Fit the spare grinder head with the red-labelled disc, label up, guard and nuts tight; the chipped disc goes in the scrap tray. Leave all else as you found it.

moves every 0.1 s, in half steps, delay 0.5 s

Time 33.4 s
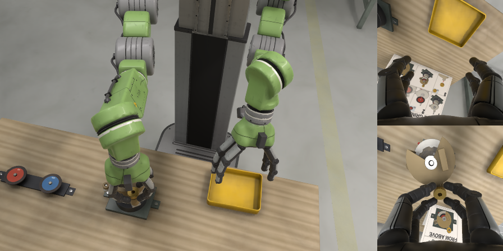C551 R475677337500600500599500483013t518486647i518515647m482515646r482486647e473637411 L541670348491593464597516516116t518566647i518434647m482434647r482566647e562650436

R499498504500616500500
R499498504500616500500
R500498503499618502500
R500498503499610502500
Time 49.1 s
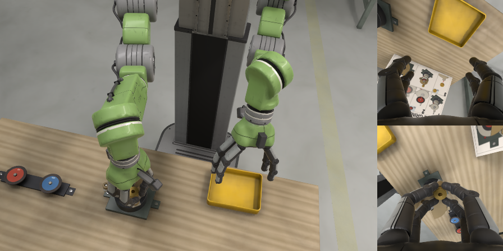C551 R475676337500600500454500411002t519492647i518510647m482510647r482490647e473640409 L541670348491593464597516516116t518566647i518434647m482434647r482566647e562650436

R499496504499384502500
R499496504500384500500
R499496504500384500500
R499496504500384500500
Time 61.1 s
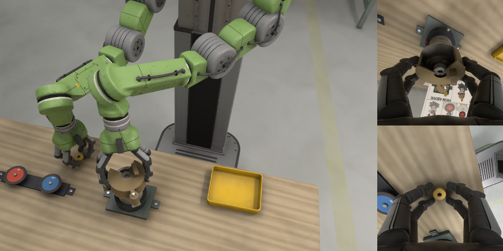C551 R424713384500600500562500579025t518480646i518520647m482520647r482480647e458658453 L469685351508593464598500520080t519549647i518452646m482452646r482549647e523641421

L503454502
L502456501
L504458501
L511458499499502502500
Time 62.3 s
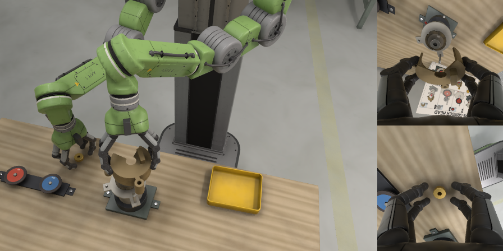C551 R424710383500600500562500578044t518470646i518530647m482530647r482470647e458657453 L478664347498593464598509518080t519549647i518452646m482452646r482549647e531637420

R558448475463590486500 L615504486498498496500
R558444472470590476500 L614506488497496490500
R560442469478590467500 L615508489497496488500
R559442467483590461500 L616508492500498487500
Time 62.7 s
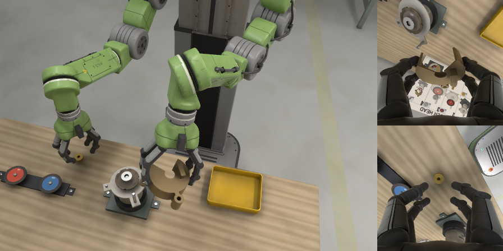C551 R431699380495598483586513549044t518470646i518530647m482530647r482470647e462660459 L502664339482592464596524515080t519549647i518452646m482452646r482549647e547643421

R558442469487590459500 L616506498500498487500
R559442470491590457500 L616506505500496487500e529500518
R559444470493590457500 L616504515500496487500e531498522
R558448472493586457500 L614502523500498487500e529500525
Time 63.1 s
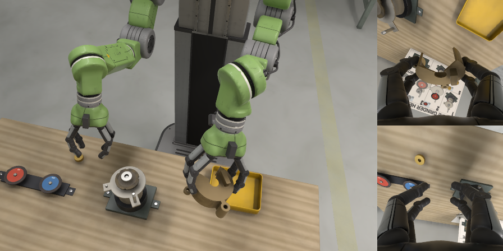C551 R444687373491593465598503482044t518470646i518530647m482530647r482470647e466663461 L527665336487592462597521516080t519549647i518452646m482452646r482549647e556646424

R554454474494582459500 L612502529500498487500e525500527
R546462477494570465500 L604502533501496488500e520498526
R535470482497556472500 L594500533503496490500e515496522
R521480489498538480500 L577500528503498490500
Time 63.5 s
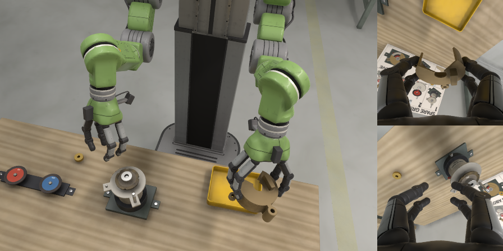C551 R457675365495593462562473426044t518470646i518530647m482530647r482470647e467660452 L553667336495592462598513518080t519549647i518452646m482452646r482549647e563646428

R512488494497522488500 L560500521502498491500
R506494499 L539500515
R502496501498502499500 L523498510501498496500
L509498507
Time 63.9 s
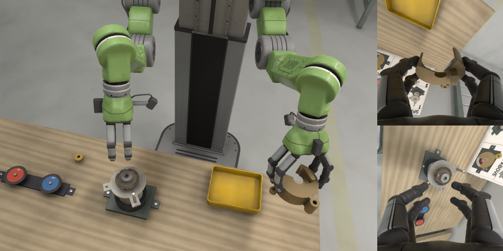C551 R468666359499592461503461408044t518470646i518530647m482530647r482470647e469658444 L578668343503593462598505519080t519549647i518452646m482452646r482549647e568646434

Li501551486m501550486r501447485
Li501551486m501550486r501447485
L499496502i501551486m501550486r501447485
Li501551486m501550486r501447485
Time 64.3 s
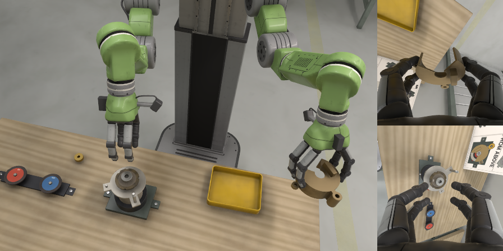C551 R469665359500592460496460409044t518470646i518530647m482530647r482470647e470658443 L586668346506593463598502520080t519549647i518452646m482452646r482549647e570646436

Li501551486m501550486r501447485
R498498503 L498498503i501551486m501550486r501447485
R496500505 L495496503i501551486m501550486r501447485
Li501551486m501550486r501447485
Li502551486m502550486r502447485
L500498503i502551486m502550486r502447485
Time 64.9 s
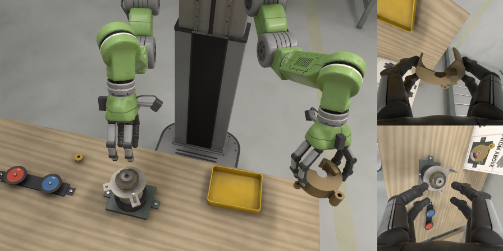C551 R469665359499591460496460409044t518470646i518530647m482530647r482470647e470658443 L586668346507593463598501520080t519549647i518452646m482453646r482549647e570646436

Li502551486m502550486r502447485
R500500500504504498500t500505500i500494500m500494500r500506500 Li502551486m502550486r502447485
R498506496509512495500t500511500i500488500m500489500r500512500 Li502551486m502550486r502447485
R499514489516528490500t500502500i500496499m500496499r500504499 Li502551486m502550486r502447485
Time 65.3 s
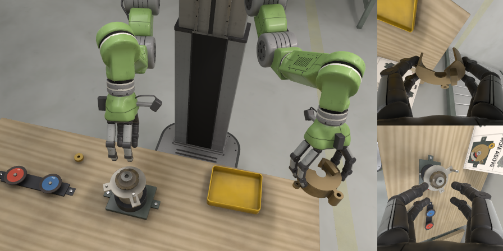C551 R469665359500591460496460409044t518470646i518530647m482530647r482470647e470658443 L586668346507593463598501520080t519549647i518452646m482453646r482549647e570646436

R499526479527546485500t500505499i500491498m500491498r500509498 Li502551486m502550486r502447485
R499534472535556484500t500503500i500496500m500496500r500504500 Li502551486m502550486r502447485
R499536472538560487500t500502500i500497500m500497500r500503500 Li502551486m502550486r502447485
R500532477532554492500t500504499i500494499m500494499r500506499 Li502551486m502550486r502447485
R498528486524540496500t500500501i500501500m500501500r500499500 Li502551486m502550486r502447485
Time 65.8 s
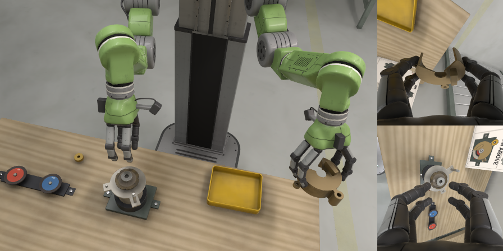C551 R469667358499594466484467407029t518477646i518522647m482522647r482478647e470656439 L586668346507593463598501520080t519549647i518452646m482453646r482549647e570646436

R499528494514526498500t500503499i500496499m500496499r500504499 Li502551486m502550486r502447485
R498526499506512499500t500500501i500502501m500502501r500498501e499494492 Li502551486m502550486r502447485e500502497
R499522502t500502500i500498500m500497500r500502500 Li502551486m502550486r502447485
R499518502t500504499i500494498m500494498r500506498 Lt499468495i502551486m502550486r502447485
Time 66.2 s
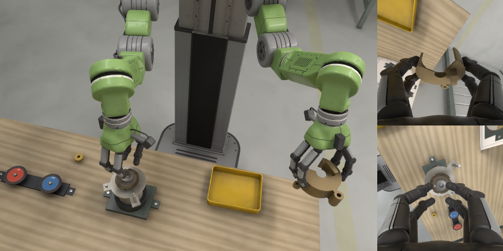C551 R469675352500600493445494417023t518480646i518518646m482518646r482482646e470646426 L586668346507593463598501520080t519549647i518452646m482453646r482549647e570646436

R500514503t500500501i500502500m500502500r500498500 Li502551486m502550486r502447485
R499504502t500499500i500503501m500504501r500497501 Li502551486m502550486r502447485
Rt500498501 Li502551486m502550486r502447485
R498498503500502500500r500498501 Li502551486m502550486r502447485
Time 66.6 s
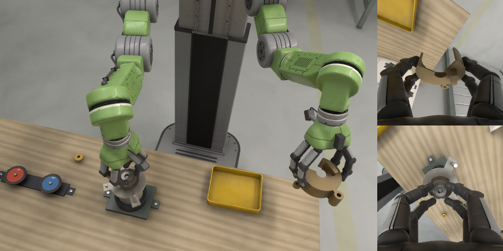C551 R469681351500600500435500424020t518481646i518517646m482517646r482483646e470643424 L586668346507593463598501520080t519549647i518452646m482453646r482549647e570646436

R499498504 Li502551486m502550486r502447485
R499498504500500500500 Li502551486m502550486r502447485
R499498504500498500500t500506500i500495500m500495500r500505500 Li502551486m502550486r502447485
R498498503500496500500 Li502551486m502550486r502447485
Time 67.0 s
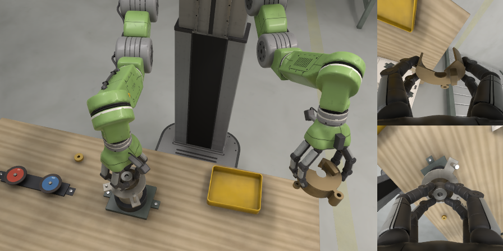C551 R469683350500600500435500424020t518482646i518518646m482518646r482482646e470645424 L586668346507593463598501520080t519549647i518452646m482452646r482549647e570646436

R499498502500496500500t500506500m500495500r500505500 Li502551486m502550486r502447485
R500498503500496500500t500506500i500495500m500495500r500505500 Li502551486m502550486r502447485
R499498504500496500500t500506500i500495500m500495500r500505500 Li502551486m502550486r502447485
R499498504500496500500t500506500i500495500m500495500r500505500 Li502551486m502550486r502447485
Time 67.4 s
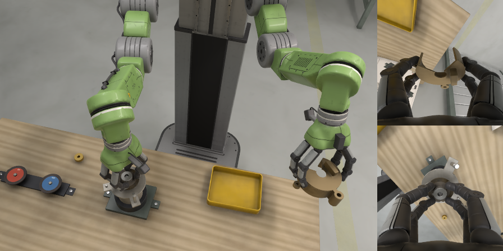C551 R469683351500600500435500424016t518485647i518516647m482516647r482484647e470645424 L586668346507593463598501520080t519549647i518452646m482452646r482549647e570646436

R498498503500496500500t500500499i500500499m500500499r500505500 Li502551486m502550486r502447485
R498498503500494500500t500504498i500496498m500496498r500503498 Li502551486m502550486r502447485
R498498503498470499500t500507496i500491496m500491496r500507496 Li502551486m502550486r502447485
R499498502498426499500i500490496 Li502551486m502550486r502447485
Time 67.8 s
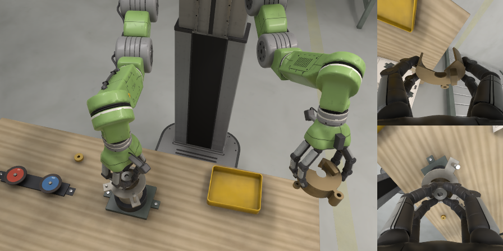C551 R469683351500600500437500422006t518490647i518512647m482512647r482489647e470645424 L586668346507593463598501520080t519549647i518452646m482452646r482549647e570646436

R499496502500394500500m500492497r500507497 Li502551486m502550486r502447485
R499496504500384500500t499507498i500491497m500492497r500508497 Li502551486m502550486r502447485
R499496504500384500500t499507497i500490496m500491496r500509496 Li503551486m503550486r502447485
R500496503500384500500t499507497i500489496r500510496 Li503551486m503550486r503447485
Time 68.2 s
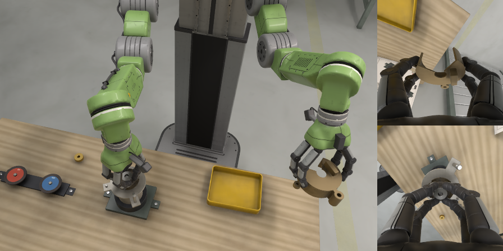C551 R469683351500600500446500416003t519492647i518511646m482510646r482492646e470645424 L586668346507593463598501520080t519549647i518452646m482452646r482549647e570646436

R500496503498382499500i500489495 Li503551486m503550486r503447485
R500496503498382499500 Li503551486m503550486r503447485
R499496504500384500500 Li503551486m503550486r503447485
R499496504500384500500 Li503551486m503550486r503447485
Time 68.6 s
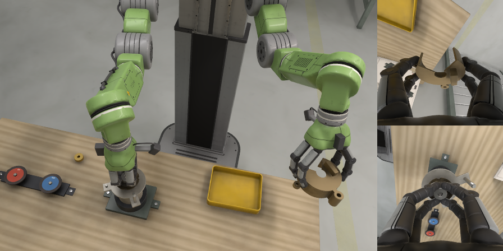C551 R469683351500600501525500403000t519494646i518510646m482508646r482492646e470641425 L586668346507593463598501520080t519549647i518452646m482452646r482549647e570646436

R500496503500384500500 Li503551486m503550486r503447485
R499496504500384500500 Li503551486m503550486r503447485
R499496504500382500500 Li503551486m503550486r503447485
R499496504500382500500 Li503551486m503550486r503447485
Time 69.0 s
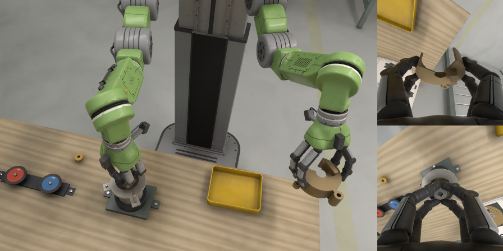C551 R469683351500600500591500458000t519494646i518509646m482507645r482493646e470638426 L586668346507593463598501520080t519549647i518452646m482452646r482549647e570646436

R499496504498384499500 Li503551486m503550486r503447485
R499496504498384499500 Li503551486m503550486r503447485
R499496504500384500500 Li503551486m503550486r503447485
R499496504499384502500 Li503551486m503550486r503447485
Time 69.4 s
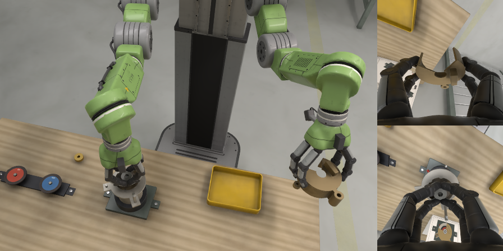C551 R469683351500600501590500543000t519494646i518509646m482507645r482493646e470634427 L586668346507593463598501520080t519549647i518452646m482452646r482549647e570646436

R499496504500384500500 Li503551486m503550486r503447485
R499496504500384500500 Li503551486m503550486r503447485
R498496503498382499500e498496499 Li503551486m503550486r503447485
R498496503498382499500 Li503551486m503550486r503447485e500498503
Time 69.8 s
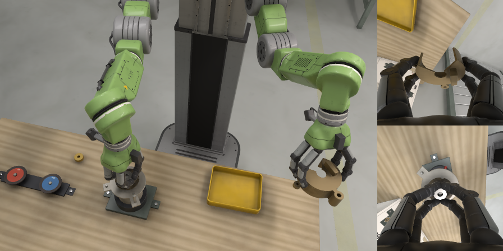C551 R469683351500600501526499597000t519494646i518509646m482507645r482492646e470630427 L586668346507593463598501520080t519549647i518452646m482452646r482549647e570646436

R498496503500384500500e500500497 Li503551486m503550486r503447485
R498496503500384500500e501502496 Li503551486m503550486r503447485
R498496503500384500500e500500497 Li503551486m503550486r503447485
R498496503500382500500 Li503551486m503550486r503447485
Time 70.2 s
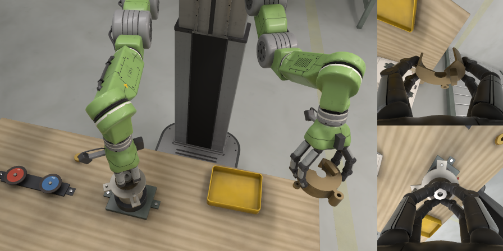C551 R469683351500600500442500581000t519494646i518509646m482507645r482493646e470627428 L586668346507593463598501520080t519549647i518452646m482452646r482549647e570647436

R499496504500408500500 Li503551486m503550486r503447485
R499496504498456499500 Li503551486m503550486r503447485
Re499514494 Li503551486m503550486r503447485
Rt499505498i500491497m500493497r500507497e501516493 Li503551486m503550486r503447485
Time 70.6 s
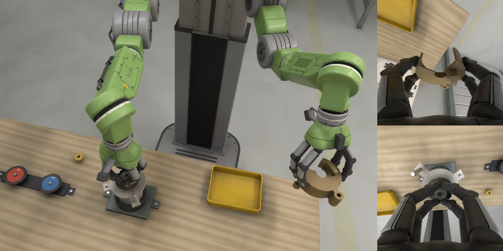C551 R469683351500600500400500508000t519494646i518509646m482507645r482492646e470627428 L586668346507593463598501520080t519549647i518452646m482452646r482549647e570647436

Rt499504498i500493498m500495498r500506498 Li503551486m503550486r503447485
Ri500493497 Li503551486m503550486r503447485
Li503551486m503550486r503447485
Rr500506497 Li503551486m503550486r503447485
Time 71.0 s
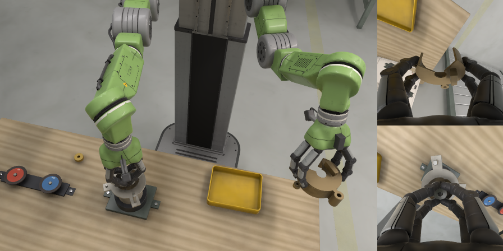C551 R469683351500600500406500467000t519494646i518509646m482507645r482493646e470626428 L586668346507593463598501520080t519549647i518452646m482452646r482549647e570647436

Li503551486m503550486r503447485
Li503551486m503550486r503447485
R499496504 Li503551486m503550486r503447485
Li503551486m503550486r503447485
Li503551486m503550486r503447485
Li503551486m503550486r503447485
Ri500493497 Li503551486m503550486r503447485
Rt499502499i500496498m500498499r500503499 Li503551486m503550486r503447485
R499496504500504500500t499496500i500501500m500503500r500498500 Li503551486m503550486r503447485
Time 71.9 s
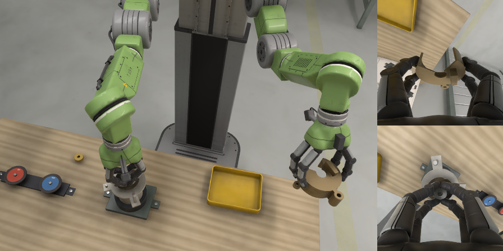C551 R469683351500600500405500467000t519494646i518509646m482507646r482492646e470627428 L586668346507593463598501520080t519549647i518452646m482452646r482549647e570647436

Rt499493500i500504500m500507501r500494501 Li504551486m504550486r503447485
R499498504500512500500t499493501i500505501r500494501 Li504551486m504550486r503447485
R498498503500552500500t499494501m500506501r500494501 Li504551486m504550486r504447485
R498500503500594500500t500497500i500503500m500503500r500497500 Li504551486m504550486r504447485
R500500503500614500500t500499500i500501500m500501500r500499500 Li504551486m504550486r504447485
R500500503500616500500t500501500 Li504551486m504550486r504447485
R499498502500616500500t500501500i500499500m500499500 Li504551486m504550486r504447485
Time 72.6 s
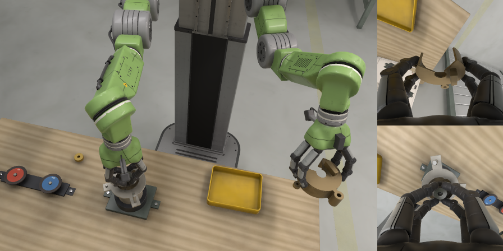C551 R469682351500600500404500472009t519487646i518513646m482512646r482488646e470627428 L586668346507593463598501520080t519549647i518452646m482452646r482549647e570647436

R498498503500618500500 Li504551486m504550486r504447485
R499498504500618500500 Li504551486m504550486r504447485
R500500503500616500500 Lt498469495i504551486m504550486r504447485
R499500502500616500500 Li504551486m504550486r504447485
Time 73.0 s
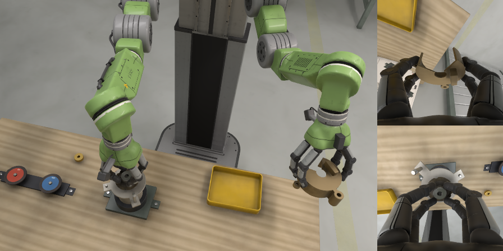C551 R469682351500600500418500557014t518485647i518515647m482515647r482485647e470632427 L586668346507593463598501520080t519549647i518452646m482452646r482549647e570647436

R499498502500618500500 Li504551486m504550486r504447485
R499498502500618500500 Li504551486m504550486r504447485
R500498503500616500500 Li504551486m504551486r504447485
R499498504500616500500 Li504551486m504551486r504447485
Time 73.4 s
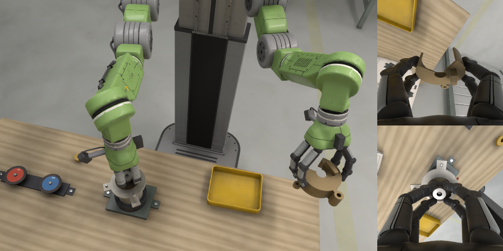C551 R469683351500600500480500598013t518486647i518514647m482514646r482485647e470636427 L586668346507593463598501520080t519549647i518452646m482452646r482549647e570647436

R499500504500618500500 Li504551486m504550486r504447485
R499498502500618500500e499506494 Li504551486m504550486r504447485
R499498502500616500500e499496494 Li504551486m504550486r504447485
R498500503501616498500e500496497 Li504551486m504551486r504447485
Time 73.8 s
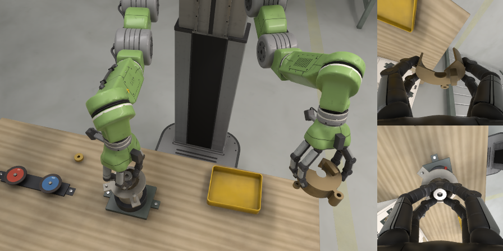C551 R469682351500600500563500578013t518486647i518514647m482514646r482485647e470641425 L586668346507593463598501520080t518549647i518452646m482452646r482549647e570647436

R499500504500618500500e498500499 Li504551486m504551486r504447485
R500498503500618500500 Li504551486m504551486r504447485
R500498503500618500500e498504496 Li504551486m504550486r504447485
R499498502498618499500e498498499 Li504551486m504550486r504447485
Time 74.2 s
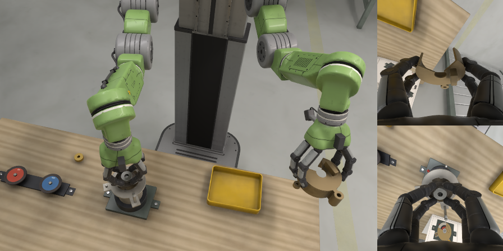C551 R469682351500600500599500490013t518486647i518514647m482514646r482485647e470643425 L586668346507593463598501520080t518549647i518452646m482452646r482549647e570646436

R498498503498618499500 Li504551486m504551486r504447485
R498498503500616500500 Li504551486m504551486r504447485
R499498502500616500500 Li504551486m504551486r504447485
R500498503500618500500 Li504551486m504550486r504447485
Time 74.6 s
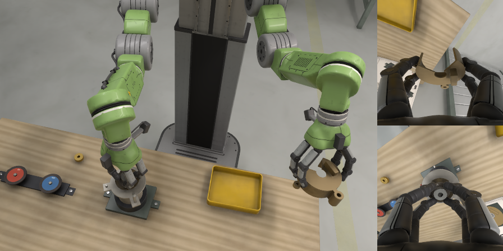C551 R469683351500600501564501423013t518486647i518514647m482514647r482485647e470643424 L586668346507593463598501520080t518549647i518452646m482452646r482549647e570646436

R499498504500610500500 Li504551486m504550486r503447485
R499498504500568500500 Li504551486m504551486r503447485
Li503551486m503551486r503447485
Li503551486m503551486r503447485
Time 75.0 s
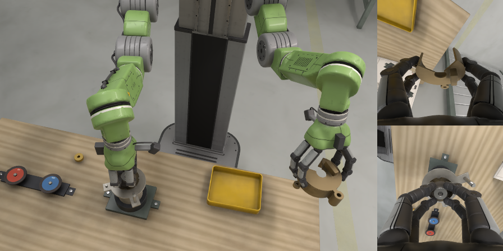C551 R469683351500600500471500404013t518486647i518514647m482514647r482485647e470645424 L586668346507593463598501520080t518549647i518452646m482452646r482549647e570646436

Li503551486m503551486r503447485
Rt500503500i500497500m500497500r500503500 Li503551486m503551486r503447485
Rt500505500i500495500m500495500r500505500 Li503551486m503551486r503447485
R499498502499496502500t500505500i500499500m500495500r500505500 Li503551486m503551486r503447485
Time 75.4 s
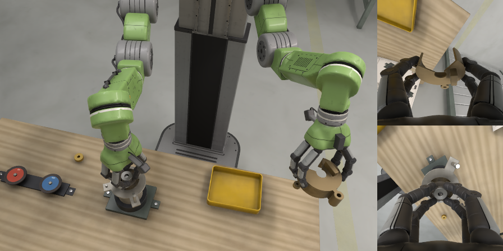C551 R469683351500600500435500424013t518486647i518514647m482514647r482485647e470647423 L586668346507593463598501520080t518549647i518452646m482452646r482549647e570646436

Rt500501500m500495500r500506500 Li503551486m503551486r503447485
R499498504498488499500m500495500r500506500 Li503551486m503551486r503447485
R498498503498448499500m500494500r500506500 Li503551486m503551486r503447485
R499500502500406500500t500504498i500494498m500495497r500505497 Li503551486m503551486r503447485
R500500503500386500500t500507497i500490496m500493496r500508495 Li503551487m503551486r503447485
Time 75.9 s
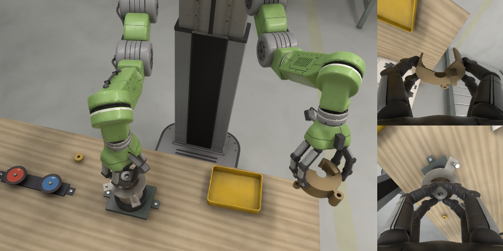C551 R469683351500600500436500423007t518489647i518512647m482511647r482489647e470647423 L586668346507593463598501520080t518549647i518452646m482452646r482549647e570646436

R500498503500382500500i500491497 Li503551487m503551486r503447485
R500498503500384500500r500507497 Li503551486m503551486r503447485
R500496503500384500500 Li503551486m503551486r503447485
R500496503500382500500 Li503551486m503550486r503447485
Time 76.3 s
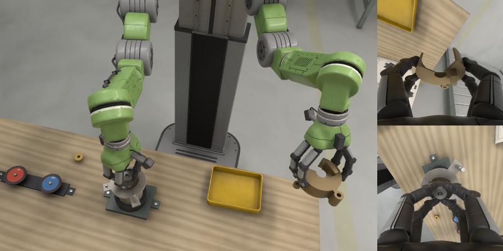C551 R468683351500600500468500405007t519489647i518513647m482507647r482492648e470647424 L586668346507593463598501520080t518549647i518452646m482452646r482549647e570646436

R500496503500382500500 Li503551486m503550486r503447485
R501496506500382500500 Li503551486m503551486r503447485
R501496506500384500500 Li503551486m503551486r503447485
R499498504500384500500 Li503551486m503551486r503447485
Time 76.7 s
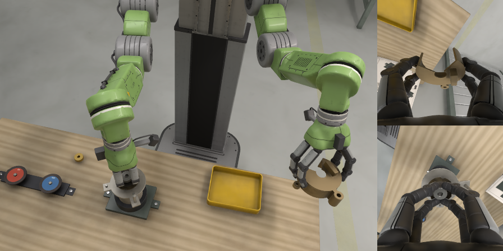C551 R468683351500600500553500415003t519492646i518511646m482506646r482493646e469643425 L586668346507593463598501520080t518549647i518453647m482452646r482549647e570646436

R501498506500382500500 Li503551486m503551486r503447485
R501496506500382500500 Li503551486m503551486r503447485
R499496504500382500500 Li503551486m503551486r503447485
R499498504500382500500 Li503551486m503551486r503447485
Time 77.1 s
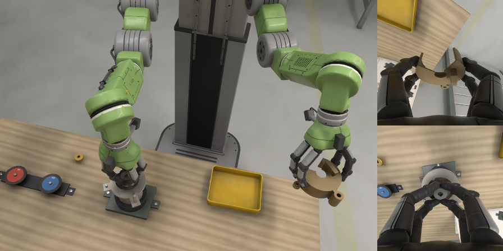C551 R469683350500600500599500487003t519492646i518511646m482506646r482493646e470640426 L586668346507593463598501520080t518549647i518453647m482452646r482549647e570646436

R498498506500384500500 Li503551486m503551486r503447485
R498496506500384500500 Lt500469495i503551486m503551486r503447485
R498498503498382499500 Li503551486m503551486r503447485
R498498503498382499500 Li503551486m503550486r503447485
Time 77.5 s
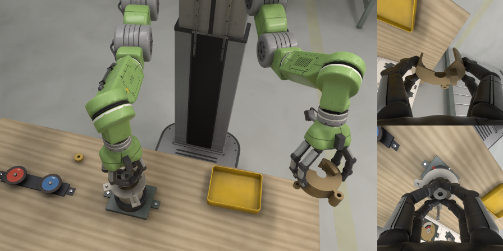C551 R469683350500600501565499576003t519492646i518510646m482506646r482493646e470635426 L586668346507593463598501520080t518549647i518453647m482452646r482549647e570646436

R496496505500384500500 Li503551486m503550486r503447485
R498498503499382502500e500472503 Li503551486m503550486r503447485e500502497
R498498503500382500500e499484502 Li503551486m503550486r503447485
R498496503500384500500 Li503551486m503550486r503447485
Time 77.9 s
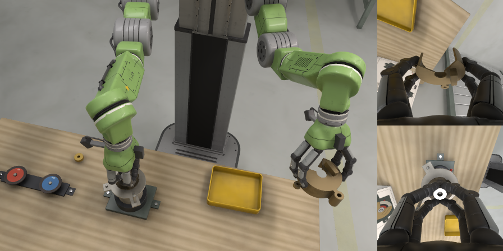C551 R469683351500600501494499600003t519492646i518510646m482506646r482493646e470631427 L586668346507593463598501520080t519549647i518453647m482453647r482549647e570646436

R498496503500384500500e498500499 Li503551486m503550486r503447485
R498498503498382499500 Li503551486m503550486r503447485
R498498503498390499500 Li503551486m503550486r503447485
R498496503500432500500 Li503551486m503550486r503447485
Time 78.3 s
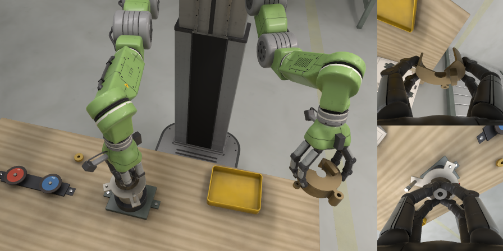C551 R469682351499600500419499559003t519492646i518510646m482506646r482493646e470627428 L586668346507593463598501520080t519549647i518453647m482453646r482549647e570646436

R499498502500476500500 Li503551486m503550486r503447485
R499498502500496500500t499504499i500494498m500496498r500506498 Li503551486m503550486r503447485
Rt499503499i500495498m500497499r500505498 Li503551486m503550486r503447485
Li503551486m503550486r503447485
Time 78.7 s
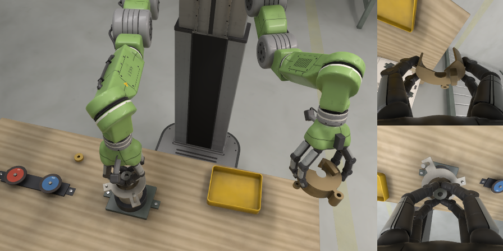C551 R469682351500600499403500478003t519491646i518510646m482506646r482493646e470626429 L586668346507593463598501520080t519549647i518453647m482453646r482549647e570647436

R499498502500502500500t499501499i500497498m500499499r500502498 Li503551486m503550486r503447485
R499498502500504500500t500498500i500501500m500504500r500497500 Li503551486m503550486r503447485
R498498503500504500500t500495500i500504500m500507500r500494500 Li503551486m503550486r503447485
R499498504500512500500m500508501r500493501 Li503551486m503550486r503447485
R500498503500552500500t499496500i500504500m500507501r500494500 Li503551486m503550486r503447485
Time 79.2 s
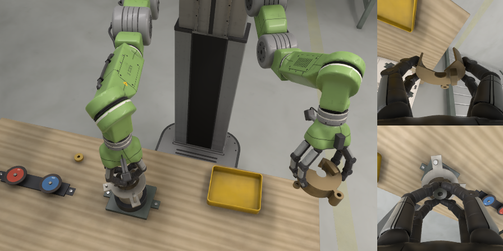C551 R469682351500600500406500467003t519491646i518510646m482506646r482493647e470625428 L586668346507593463598501520080t519549647i518453647m482453646r482549647e570647436

R500498503500594500500i500502500m500503500 Li503551486m503550486r503447485
R499500504500614500500m500501500r500499500 Li503551486m503550486r503447485
R499500504500618500500t500501500 Li503551486m503550486r503447485
R499500502500616500500t500501500i500499500r500501500 Li503551486m503550486r503447485
